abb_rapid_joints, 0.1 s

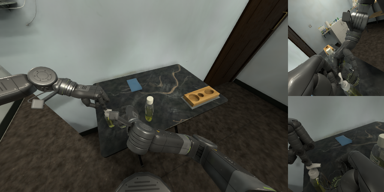R joints 49 10 -66 126 -3 -93 110, 429 104 91, 27 67 -69, 94 -34 3, 71, tips 16 5 125, 21 97 127, 4 86 125, -13 89 121, -28 90 109. L joints 120 64 -114 108 146 -50 -63, 436 164 152, -4 -30 -95, -10 95 -30, 0, tips 21 -44 80, 17 -49 125, 6 -44 74, -10 -40 66, -22 -39 60. Torso joints 178. Base. Head -3 37. Camera 164 -2 510, 69 -4 -72, -5 -100 1
T_ROB_R: MoveAbsJ [49.4,9.8,-66.2,126.3,-2.5,-93.1,109.7], vmax, fine, tool0;
T_ROB_R: g_MoveTo 71.4;
T_ROB_R: Set_thumb [15.5,5.3,124.7];
T_ROB_R: Set_index [20.6,97.2,126.8];
T_ROB_R: Set_middle [3.8,86.2,125.2];
T_ROB_R: Set_ring [-12.5,88.7,121.5];
T_ROB_R: Set_little [-27.9,90.2,108.6];
T_ROB_L: MoveAbsJ [119.8,63.8,-113.6,108.4,146.0,-49.9,-62.7], vmax, fine, tool0;
T_ROB_L: g_MoveTo 0.0;
T_ROB_L: Set_thumb [21.0,-44.2,80.3];
T_ROB_L: Set_index [16.9,-49.3,125.0];
T_ROB_L: Set_middle [5.9,-43.6,74.5];
T_ROB_L: Set_ring [-10.1,-39.8,66.0];
T_ROB_L: Set_little [-22.4,-38.9,59.5];
Set_torso [178.2];
Set_base [0.0,0.0,0.0];
Set_head [-2.7,36.5];

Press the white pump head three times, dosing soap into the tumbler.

T_ROB_R: MoveAbsJ [49.5,9.8,-66.1,126.4,-2.4,-93.2,109.6], vmax, fine, tool0;
T_ROB_R: g_MoveTo 56.2;
T_ROB_R: Set_thumb [16.8,24.9,123.7];
T_ROB_R: Set_index [20.7,91.5,128.2];
T_ROB_R: Set_middle [3.9,77.6,124.6];
T_ROB_R: Set_ring [-12.6,88.6,121.5];
T_ROB_L: MoveAbsJ [120.5,63.8,-113.3,108.6,145.5,-50.7,-61.5], vmax, fine, tool0;
T_ROB_L: Set_thumb [21.5,-44.3,80.8];
T_ROB_L: Set_index [16.8,-49.3,125.2];
T_ROB_L: Set_middle [5.9,-43.3,75.0];
T_ROB_L: Set_ring [-10.2,-40.0,66.4];
T_ROB_L: Set_little [-22.4,-38.8,60.2];
Set_base [0.0,-0.1,0.0];
